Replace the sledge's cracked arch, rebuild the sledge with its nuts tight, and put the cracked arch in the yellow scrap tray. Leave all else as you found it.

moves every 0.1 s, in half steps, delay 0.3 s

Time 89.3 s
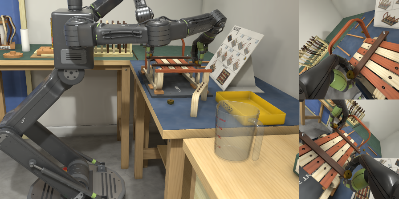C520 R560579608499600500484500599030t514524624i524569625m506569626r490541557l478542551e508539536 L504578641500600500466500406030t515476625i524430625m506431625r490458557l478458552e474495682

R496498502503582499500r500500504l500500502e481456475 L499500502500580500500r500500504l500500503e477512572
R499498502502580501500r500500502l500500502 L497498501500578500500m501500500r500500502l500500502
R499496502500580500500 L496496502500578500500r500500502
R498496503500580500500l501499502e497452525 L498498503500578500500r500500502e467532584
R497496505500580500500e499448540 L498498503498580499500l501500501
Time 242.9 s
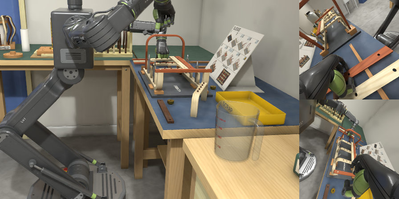C520 R512543556499600500519500598024t517519606i516574607m506543574r490541566l479539559e467535487 L518608720492599506485493599012t518472607i517436608m506455563r490457556l478458551e449554739

Lt499500500i500501500
Lt500502500i500498500
L498496499t499505501i499496500
L498478499t499508500i499492499m500501503r500501502l500501501
L497458501t499505499m500501507r500504504l501503503e501482503
L497452501m500502507r500501505l500501504e501476503
L498456499i500499500m500500506r500501503l500501503
L498472499t500499500m500500505r500499504l500499504
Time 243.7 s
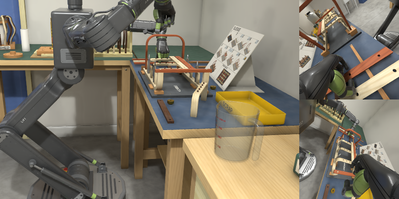C520 R513543556499600500519500598024t517519606i516574607m506543574r490541566l479539559e467535488 L518604720492599506485493599023t517480607i517428607m506456566r490459558l478460552e449552739

Lr500499504l501501504
Lr500499503l501501504
Lr500500502
Lr500501501
Lt501502504i500497506m500500504r500501501
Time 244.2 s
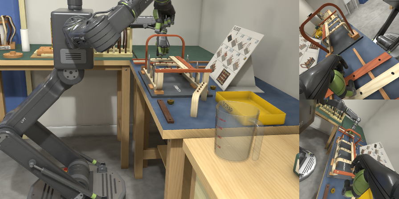C520 R513543556499600500519500598024t517519606i516574607m506543574r490541566l479539559e467535488 L518598720492599506485492599022t516479606i517427607m506457574r490458564l479461559e449550739

Lt501510513i501487515m499495523
Lt501522517i502475516m498477542
Lt500528511i506477509m499445543
Lt498521503i506484501m500445525
Li505493499m502466505
Lt498505499m502486499
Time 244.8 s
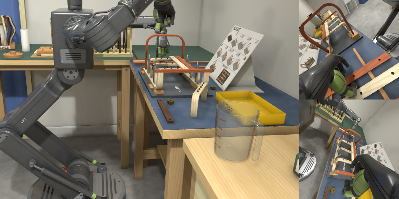C520 R513543556499600500519500598024t517519606i516574607m506543574r490541566l479539559e467535488 L518598720492599506485492599056t518495623i518405625m504443610r490459566l479461560e449550739

hold
Li500499500
hold
R499500502 L499494497t500494501i500508501m500507500
R506504509503498499500 L501474484498490499500t500488501i500512501m500513500
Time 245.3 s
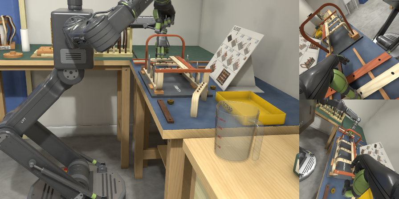C520 R513543556499600500519500598024t517519606i516574607m506543574r490541566l479539559e467535488 L518598720492599506485492599096t515513623i524395624m506395625r490459566l479461560e449550739

R515510517508494498500 L505450467497478501500t500485501i500514500m500513500
R522516525511492498500 L512430455497468501500t500487500i500512500m500513500
R527520531514492497500 L514418444497462501500t500487500i500513500m500512500
R530524538516490499500 L514414441498460499500t500487500i500513500m500512500
R532526541518488498500 L512414440497460501500t500488500i500512500m500512500
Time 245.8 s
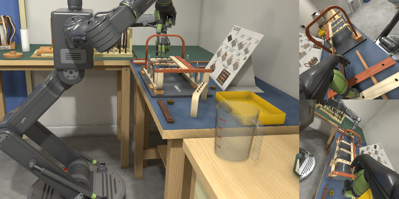C520 R514544558500600503517497598024t517519606i516574607m506543574r490541566l479539559e468536488 L519593716491599505477493597079t515501624i524407625m506406625r490459566l479461560e448548740

R535526541517488497500 L512414443496460499500t500490500i500505500m500510500e498466499
R535526541517490497500 L514414441496460499500t500498500i500505500m500505500
R533524540517490500500 L512418440496460499500t500498500m500502500
R534526538517488500500 L513420436497460498500i500501500
R535526541517488500500 L513422431497458498500t501491498i499504499m500505499r500500499l500499498
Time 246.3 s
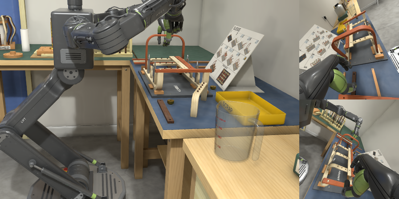C520 R525552571500598518506482598024t517519606i516574607m506543574r490541566l479539559e476539492 L523568699491600499441496580040t515481624i524425625m506426625r490459566l479461560e447539740

R533528540517490500500 L515432425497458498500t500497500i500502500m500502500r500501500l500499500
R533528540517490500500 L517454415497458498500t501490498i500506499m500505499r500500498l500500499e533458474
R534528538517490500500e533518530 L517476405497460498500t499503501i500498501m500498501r500500501l500500501
R534532538517490500500 L517496400497460498500m500497501
R532534539516490501500 L519512399497460498500
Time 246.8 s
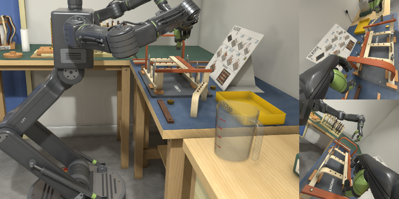C520 R534559582497594534496466594024t517519606i516574607m506543574r490541566l479539559e485544499 L528549680495600493415499552031t515476624i524430625m506430625r490460565l479460559e454529735

R527538535513490502500 L518534403497462498500
R524540529512492501500 L516550409497464498500t500501500
R515538520507496500500 L514562415497466498500
R506534512504498501500 L514566420498466496500e556496439
R501530506 L513568424498466496500
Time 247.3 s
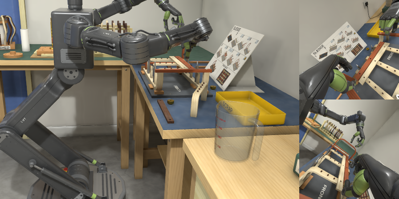C520 R543569593492588547488453587024t517519606i516574607m506543574r490541566l479539559e494551508 L534553653500599490402502518036t515478624i523428626m506428625r490460566l478460559e468523722

R499526502501500498500 L513562429498468496500
R497522501 L511552442499476497500
R497518501 L506536460499484497500
R497510501 L501518481498490499500
R498500503
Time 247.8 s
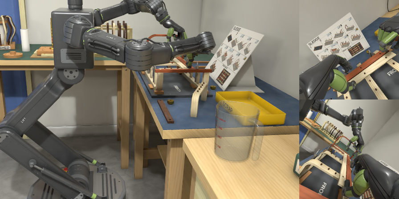C520 R545578595491586550487450585024t517519606i516574607m506543574r490541566l479539559e494555509 L538569634505599489401504491036t515479624i523428626m506428625r490460566l478460560e480523708

hold
hold
hold
hold
R497514501
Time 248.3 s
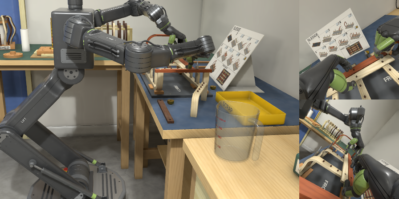C520 R545580595491586550487450585024t517519606i516574607m506543574r490541566l479539559e494556509 L539574628507599489402505482036t515479624i523428626m506428625r490460566l478460560e485525702

R498528503e502508504
R498532506e502508504
R497526508
R494516515
R492500522
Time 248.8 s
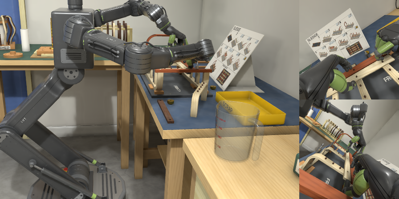C520 R545586595491586550487450585024t517519606i516574607m506543574r490541566l479539559e494558509 L539574628507599489402505483036t515479624i523428626m506428625r490460566l478460560e485525702

R495490518
R496482509
R498476503
R499472502
R498470503
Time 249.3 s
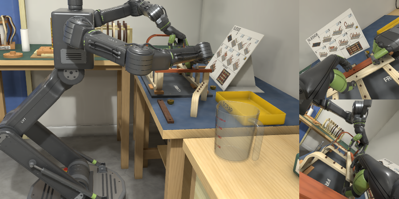C520 R544586599491586550487450585024t517519606i516574607m506543574r490541566l479539559e495558511 L539574628507599489402505483036t515479624i523428626m506428625r490460566l478460560e484525702

R497470505
R498478503
hold
hold
hold
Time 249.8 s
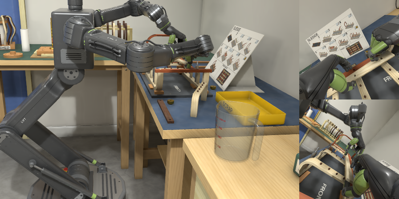C520 R544580599491586550487450585024t517519606i516574607m506543574r490541566l479539559e496556511 L539574628507599489402505483036t515479624i523428626m506428625r490460566l478460560e484525702

L498510503
R496498502 L498520506e502506501
L498524506
L498520503
L497512501
L497502501
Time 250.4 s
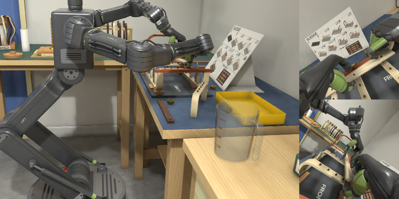C520 R544580599491586550487450585024t517519606i516574607m506543574r490541566l479539559e495556511 L540577629507599489402505482036t515479624i523428626m506428625r490460566l478460560e485526702

hold
hold
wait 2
L498498503500498500500
hold
hold
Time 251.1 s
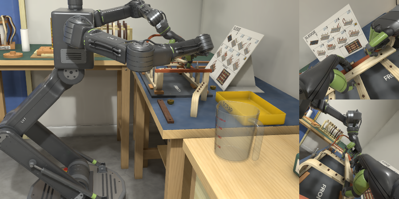C520 R544580599491586550487450585024t517519606i516574607m506543574r490541566l479539559e495556511 L539580629507599489402505483036t515479624i523428626m506428625r490460566l478460560e485527702

hold
Lt500488500i500513500m500512500
hold
Lt500488500i500508499m500512499
Lt501496499i500504499m500502499
L496498502t502488496i499507497m499504497r500500498l501500498
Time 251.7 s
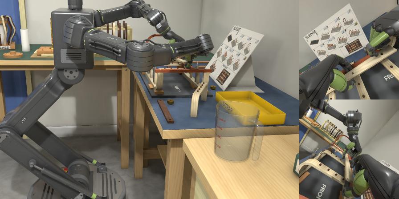C520 R544580599491586550487450585024t517519606i516574607m506543574r490541566l479539559e495556511 L539580629507599489402505482023t515473625i524436627m507435626r490460566l478460560e485527702

Lt502481494i498510497m499507496r500500497
Lt502479493i498511496m499509496r500500497l501500497
R500498500 L499496502r500500497
R510500492 L499488502503500499500r500500497l500500498
R522502486 L497478501508500503500t502481494r500500497l500500498
